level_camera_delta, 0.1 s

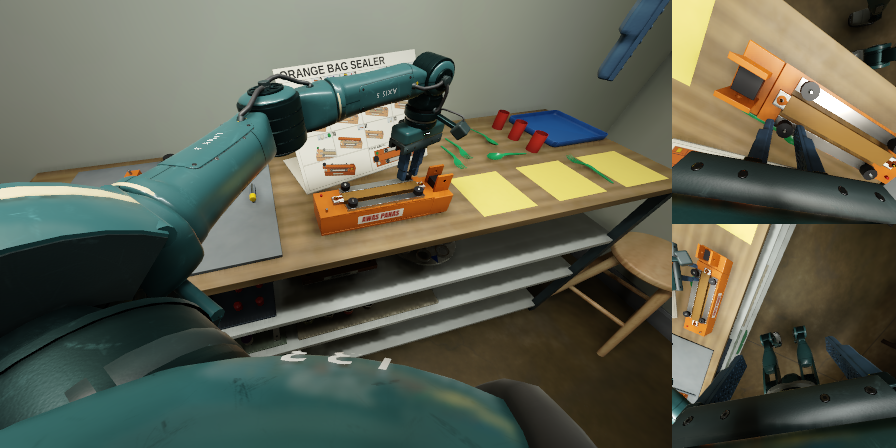R 270 54 198, 0 100 0, 82 0 -57, 110. L 171 350 512, 0 100 0, -84 0 -54, 29. Base. Head 34 46. Camera 438, 0 72 70, 100 0 0

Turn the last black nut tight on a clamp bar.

L500500500500446500500
